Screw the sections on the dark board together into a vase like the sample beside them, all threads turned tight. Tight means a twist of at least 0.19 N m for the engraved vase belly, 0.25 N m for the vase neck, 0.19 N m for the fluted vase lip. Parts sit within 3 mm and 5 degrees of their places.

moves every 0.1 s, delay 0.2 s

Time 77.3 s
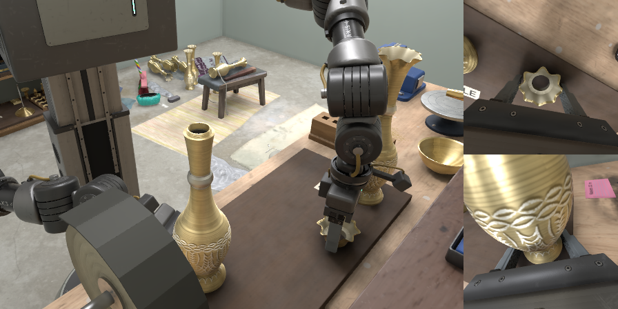C533 R493641371583546468464500407076e375631413 L553641394500600500455500411074e550544449

L500499500500500500497e499495499
L500492501500500500497
L499484501500499500497
L493472504500493500497
L485464508500486500497
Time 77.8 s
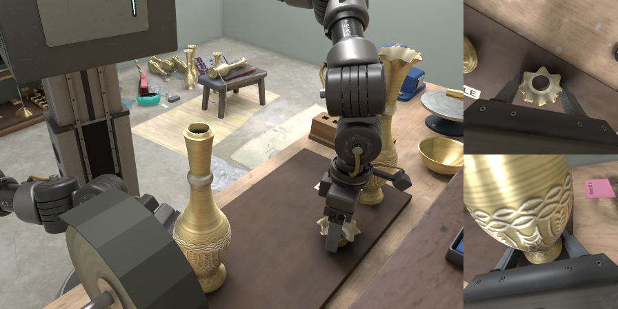C533 R493641371583546468464500407076e375632413 L553640394500600500455500411074e550542449

L476457513500478500497e511472516
L469454516500472500497e507465514
L464453518500467501497e503458513
L462452519500465501497e498454511
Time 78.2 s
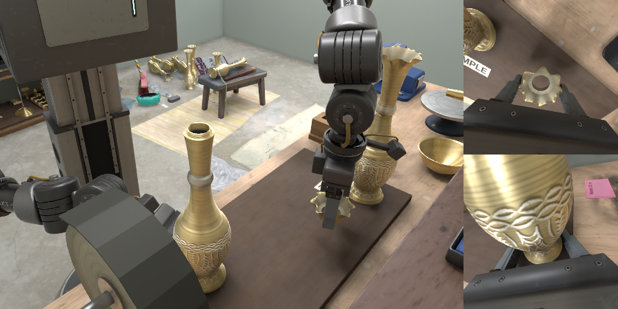C533 R493641371583546468464500407076e375632413 L547626397500600500472500404074e554534454

L463452518501462501497e493455508
L465450514501460501497e488454506
L467450509501457501497e483454504
L469448504501455500497e479453503
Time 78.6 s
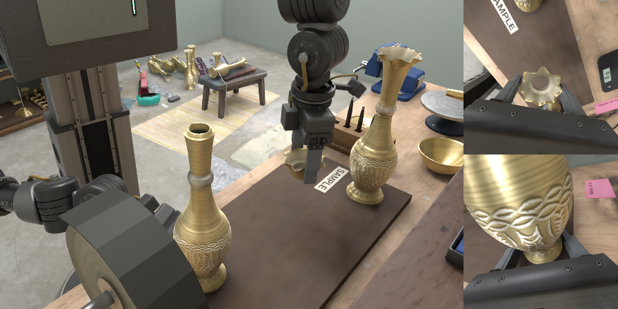C533 R493641371583546468464500407076e375631413 L532606405500600499520499402074e554516459

L472450496501453500497e476460498
L474452487500452501497e472464494
L472457477500451501497e466470487
L470463469500452501497e459474480
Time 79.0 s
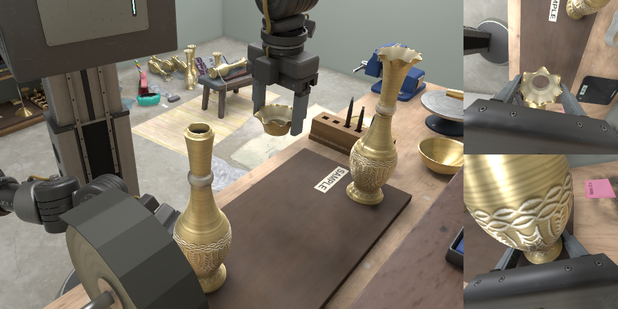C533 R493641371583546468464500407076e375631413 L520586407501600500574499432074e546498460

L468469462500454500497e455482473
L468473458500456500497e452490469
L468478457500459500497e449494469
L470482458500461500500e447499470
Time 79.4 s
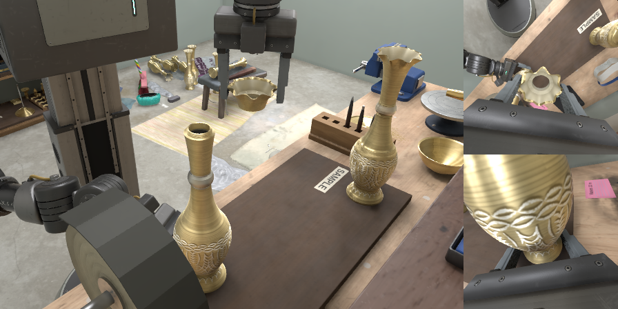C533 R493641371583546468464500407076e375631413 L508570395500600500600500494074e530487453

L474486462499467500500e452505472
L478492468499472500500e459511476
L486501479500481500500
L493509489500490500500
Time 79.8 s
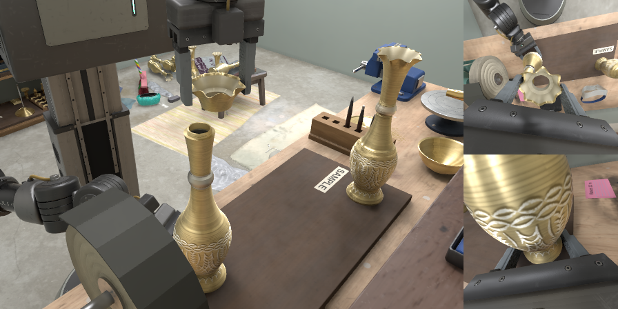C533 R493641371583546468464500407076e375631413 L495562379500600500588500547074e509487441

L498511495499496500500
L500507499
L500503500
hold
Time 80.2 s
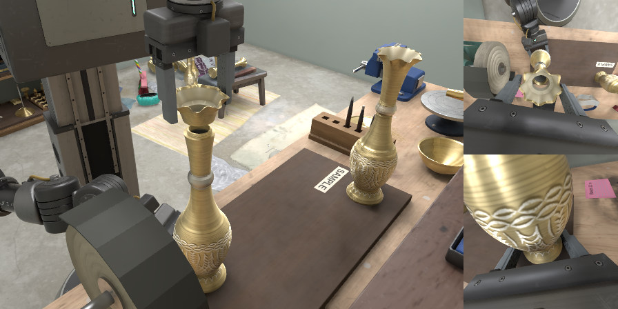C533 R493641371583546468464500407076e375632413 L491564372500600500578500563074e502491435

hold
hold
L501500501
hold
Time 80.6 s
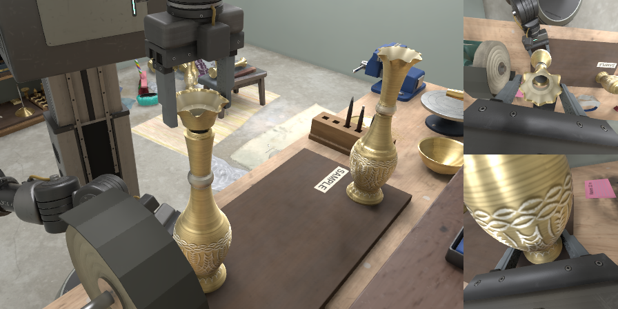C533 R493641371583546468464500407076e375632413 L491565372500600500578500563074e502492435

L500501501
L500503500
L500504500
L500505500
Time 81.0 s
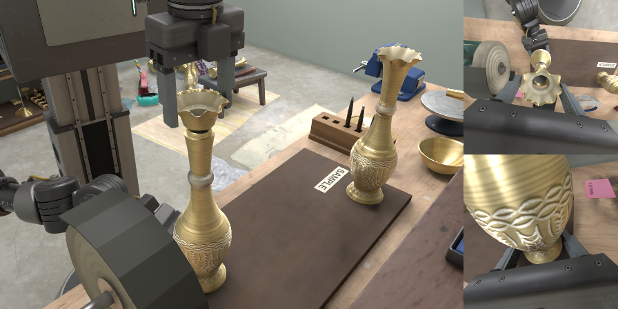C533 R493641371583546468464500407076e375632413 L491566373500600500578500563074e503492435

L500505500
L500504500
L501503500
L500502500500513500500
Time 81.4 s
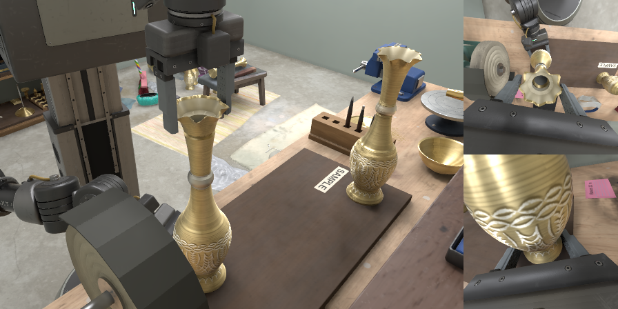C533 R493641371583546468464500407076e375632413 L491568372500600500578500563074e504493435

L500502501500537500497
L500502501500556500497e495488506
L501502501501563500497
L501502500501564500500
